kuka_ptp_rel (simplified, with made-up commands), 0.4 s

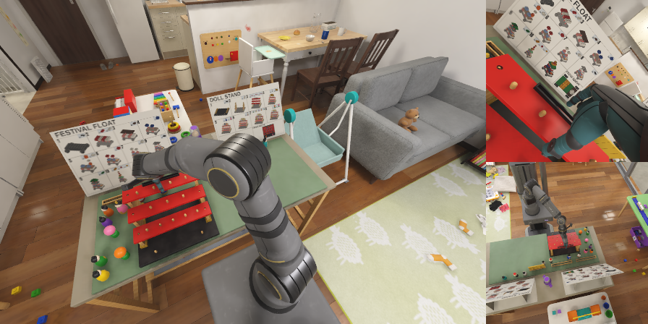R joints -17 25 19 101 -51 35 71, 508 235 169, -2 0 -100, 100 -3 -2, 48, tips 12 -2 105, 12 80 106, 5 37 62. Torso joints 508. Base. Camera 11 126 728, 60 -28 -74, -42 -91 0

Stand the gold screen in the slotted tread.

PTP_REL {A1 0.60, A2 -0.67, A3 0.58, A4 -0.71, A5 1.46, A6 0.96, A7 -1.80}
